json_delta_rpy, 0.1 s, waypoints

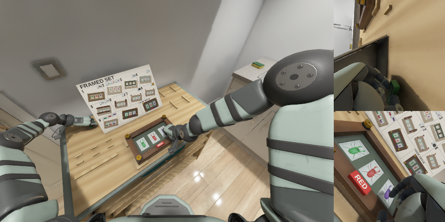R 427 -8 922, 3 0 -100, 78 63 3, 16, tips 14 19 90, 14 60 91, 5 37 60, -8 34 53. L 550 481 867, 46 6 -89, -15 99 -1, 5, tips 14 -26 91, 15 -52 92, 5 -37 62, -8 -34 56. Base. Head 0 47. Camera 134 5 1450, 68 0 -73, 0 -100 0

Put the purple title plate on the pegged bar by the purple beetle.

{"right": {"position": {"x": 52.3, "y": -93.2, "z": -2.4}, "rotation": {"roll": 0.1, "pitch": 0.6, "yaw": 4.9}, "grip": 0.21, "thumb": {"thumb_x": -0.1, "thumb_y": 0.0, "thumb_z": 0.0}, "index": {"index_x": 0.0, "index_y": 0.1, "index_z": 0.0}, "middle": {"middle_x": 0.0, "middle_y": 0.0, "middle_z": 1.7}, "ring": {"ring_x": 0.0, "ring_y": 0.1, "ring_z": 1.7}}, "left": {"position": {"x": -5.8, "y": -5.8, "z": 87.6}, "rotation": {"roll": 0.6, "pitch": -0.1, "yaw": 0.2}, "grip": 0.00, "thumb": {"thumb_x": 0.9, "thumb_y": -5.8, "thumb_z": -4.0}, "index": {"index_x": 1.2, "index_y": 7.1, "index_z": -4.9}, "middle": {"middle_x": 0.0, "middle_y": 0.0, "middle_z": -3.0}, "ring": {"ring_x": 0.0, "ring_y": 0.0, "ring_z": -3.2}}, "base": {"forward": 0.2, "left": 0.3, "turn_left": -0.1}, "head": {"pan": 0.0, "tilt": 0.2}}
